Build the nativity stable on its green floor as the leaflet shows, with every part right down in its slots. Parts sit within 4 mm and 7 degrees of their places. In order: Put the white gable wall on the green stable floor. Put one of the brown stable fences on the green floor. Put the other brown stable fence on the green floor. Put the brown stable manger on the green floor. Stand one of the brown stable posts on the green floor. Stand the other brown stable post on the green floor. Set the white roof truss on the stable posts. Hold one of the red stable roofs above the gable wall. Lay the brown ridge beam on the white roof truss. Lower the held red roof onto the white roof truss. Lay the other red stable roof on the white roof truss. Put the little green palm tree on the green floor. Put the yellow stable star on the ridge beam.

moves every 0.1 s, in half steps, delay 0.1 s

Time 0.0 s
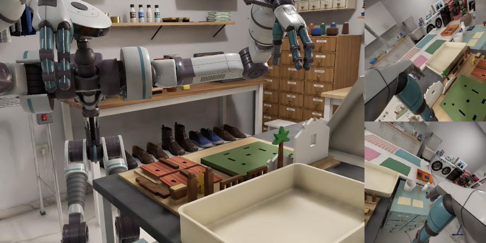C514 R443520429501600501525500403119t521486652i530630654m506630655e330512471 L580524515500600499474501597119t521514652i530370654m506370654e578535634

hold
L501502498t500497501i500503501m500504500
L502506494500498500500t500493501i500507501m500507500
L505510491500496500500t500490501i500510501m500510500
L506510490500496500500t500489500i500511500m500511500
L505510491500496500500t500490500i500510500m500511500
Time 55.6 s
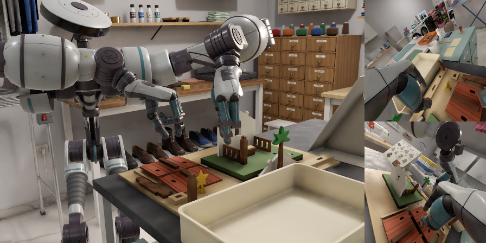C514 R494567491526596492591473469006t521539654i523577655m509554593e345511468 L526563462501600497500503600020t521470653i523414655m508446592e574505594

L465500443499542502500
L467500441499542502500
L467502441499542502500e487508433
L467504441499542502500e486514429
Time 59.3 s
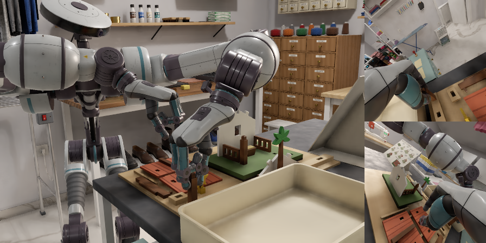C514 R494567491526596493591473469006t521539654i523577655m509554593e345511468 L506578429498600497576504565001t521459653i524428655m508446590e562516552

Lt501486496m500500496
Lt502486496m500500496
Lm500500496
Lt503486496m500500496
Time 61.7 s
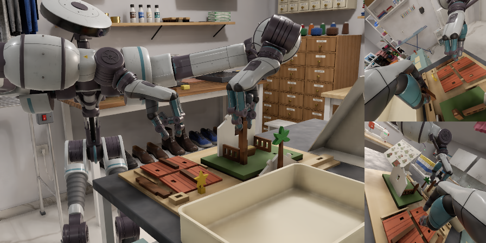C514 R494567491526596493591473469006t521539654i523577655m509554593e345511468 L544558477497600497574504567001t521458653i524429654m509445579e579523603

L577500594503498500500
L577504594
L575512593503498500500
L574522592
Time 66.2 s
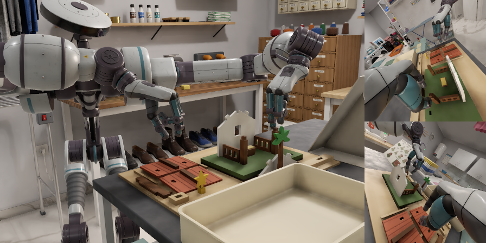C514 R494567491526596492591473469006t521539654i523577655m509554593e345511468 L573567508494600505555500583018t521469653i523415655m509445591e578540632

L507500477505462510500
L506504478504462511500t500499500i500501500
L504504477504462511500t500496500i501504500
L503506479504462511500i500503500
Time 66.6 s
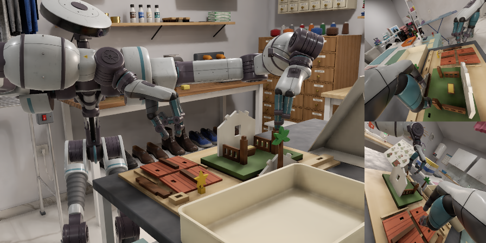C514 R494567491526596492591473469006t521539654i523577655m509554593e345511468 L573567503484599506531499595016t522467653i523416655m509446593e578540632

L503506479502462510500t500499500i500501500
L504508480501462511500t500499500i500501500
L504508480499462513500t500496499i501504499m500500499
L504508480498462511500t499500500i500501500m499500500
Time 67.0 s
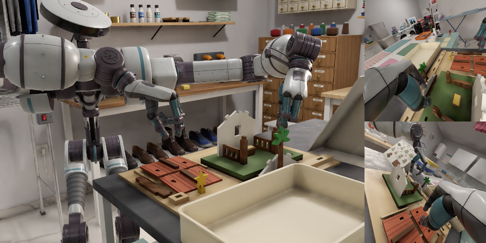C514 R494567491526596492591473469006t521539654i523577655m509554593e345511468 L574568499475597502505499600012t522465653i523419654m509446593e578541633

L503510481498462511500t500498500i500502500
L503510481498462511500t500495499i500505499m500500498
L503510481498462511500t500501500i500499500m500500501
L502510483496464510500t500501500i500498500
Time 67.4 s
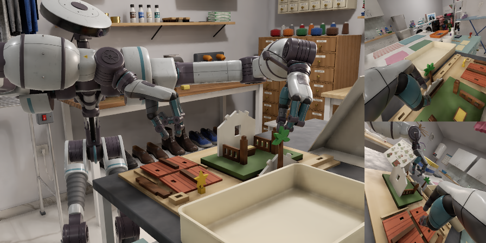C514 R494567491526596493591473469006t521539654i523577655m509554593e345511468 L574570495467594494479499598006t522461652i524423654m508446591e578543635

L502512483495462512500t500503501
L500514484495462512500
Re499500502 L499514483494462510500e495504514
L498514485494462510500
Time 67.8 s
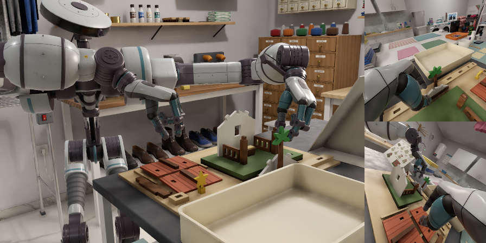C514 R494567491526596493591473469006t521539654i523577655m509554593e345511468 L574572491463591481455500589011t521464653i524419654m508446593e577545638

L498516487494464510500
L496516489492466509500
L497514492495472506500
L495510496496480505500
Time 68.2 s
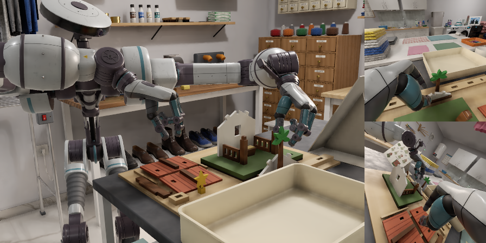C514 R494567491526596493591473469006t521539654i523577655m509554593e345511468 L573575488463587469435499576011t521464653i524419654m508446593e577546640

hold
hold
hold
L497512495
L492524491500498500500
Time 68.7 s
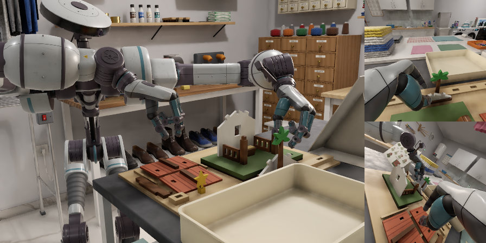C514 R494567491526596492591473469006t521539654i523577655m509554593e345511468 L573576487463587466432500574011t521464653i524419654m508446593e577547640

L488536487
L486536485t500497500
L485534487t500494500i500503501
L486530488
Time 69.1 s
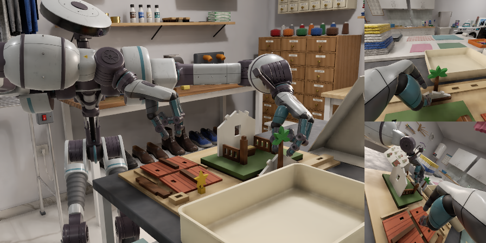C514 R494567491526596492591473468006t521539654i523577655m509554593e345511468 L571582485463587466432500573010t522463653i523419654m508446593e577546638

L489524491t500495500i500504500
L492518493t500496500i501506500
L495512496t500496500i501506500
Lt500496500
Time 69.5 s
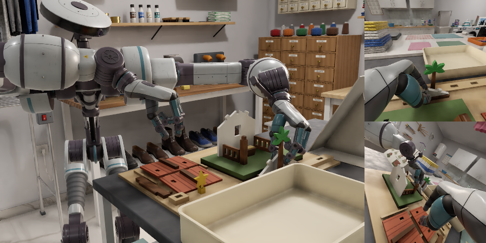C514 R494567491526596492591473469006t521539654i523577655m509554593e345511468 L569587483463587466432499573001t522457653i524425655m508446593e578545637

Lt500496500i501506500
Lt499500500i500506500
Lt500501500
L500500500t501493497i501507497m500500498
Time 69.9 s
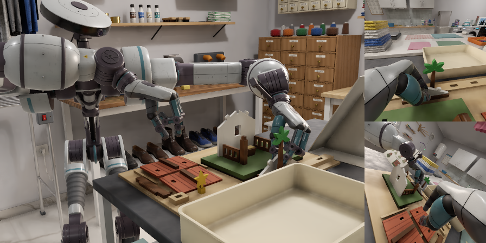C514 R494567491526596492591473469006t521539654i523577655m509554593e345511468 L569587483463587466432500573000t521456654i524430656m508446593e578545637

Lt502484495i502511495m501501496
Lt502479493i503515493
Lm500500496
Lt502483494i503517494m500500496
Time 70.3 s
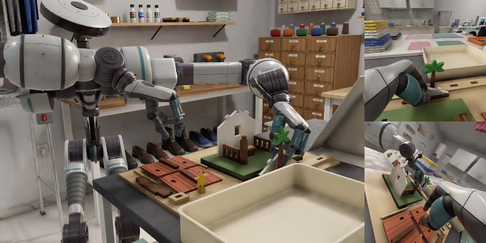C514 R494567491526596493591473469006t521539654i523577655m509554593e345511468 L569587483463587466432500573000t522453653i525431655m509446590e578545637

Lm500500496
L502494501m500500496
L503486508
L508468518m500500496
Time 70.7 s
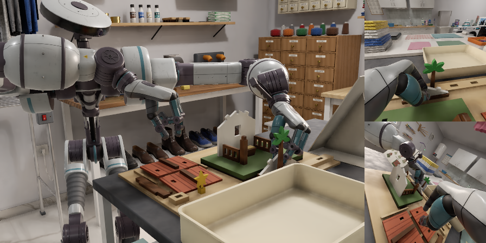C514 R494567491526596493591473469006t521539654i523577655m509554593e345511468 L569587483463587466432500573000t522453653i525430655m509446585e577545637

L510450531
L508432539m500500496
L502420547e492512533
L489414549
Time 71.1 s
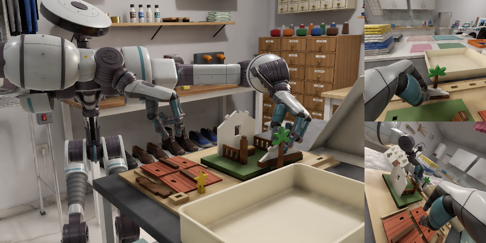C514 R494567491526596493591473469006t521539654i523577655m509554593e345511468 L571576489463587466431500573000t521453653i525430655m509446581e576548643

L475416550m500498498
L463424545
L452446540
L454474528
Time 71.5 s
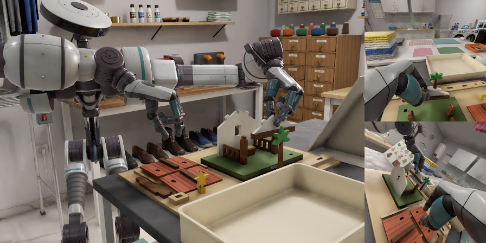C514 R494567491526596493591473469006t521539654i523577655m509554593e345511468 L565560499464587465431500573000t521452653i525430655m509444578e574551648

L467500516
L483514507
hold
hold
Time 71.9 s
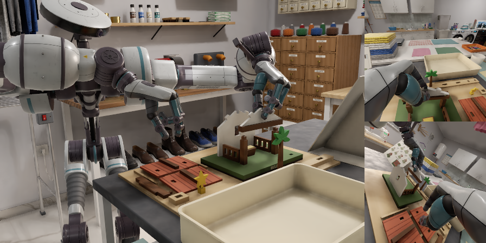C514 R494567491526596493591473468006t521539654i523577655m509554593e345511468 L559560502464587466431500573000t521452653i525430655m509444578e574552649

hold
L498500499
L497504500500496500500
L497508500500490500500
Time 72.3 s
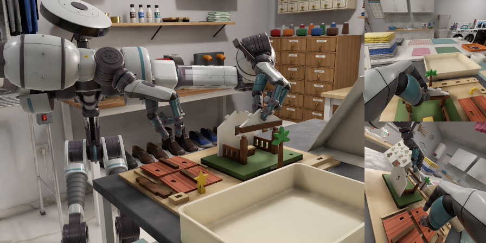C514 R494567491526596492591473469006t521539654i523577655m509554593e345511468 L559560502464587466431500572000t521452653i525430655m509444578e574552649

L497510500500488500500
L497510500500492500500
L499510502500496500500
L500512500
